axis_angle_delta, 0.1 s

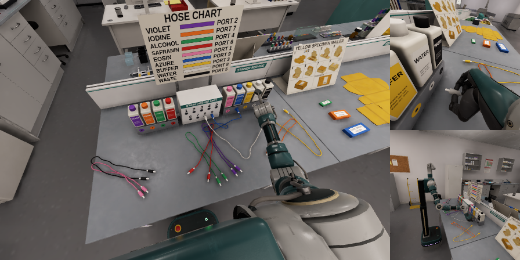R 564 -547 856, 48 -1 -88, 0 -100 1, 1, tips 17 35 106, 19 57 107, 6 45 63, -10 43 56, -22 42 50. Base. Head -15 56. Camera 121 -24 1512, 54 -14 -83, -26 -97 0

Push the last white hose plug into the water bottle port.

position: 0.9 0.1 -0.9; rotation: 0.23 -0.58 0.78 0.3; gripper: 0.0; thumb: 0.3 1.7 -0.9; index: 0.3 -1.6 -0.9; middle: 0.0 0.0 0.0; ring: 0.0 0.0 0.0; little: 0.0 0.0 0.0
base: 0.0 0.0 0.0
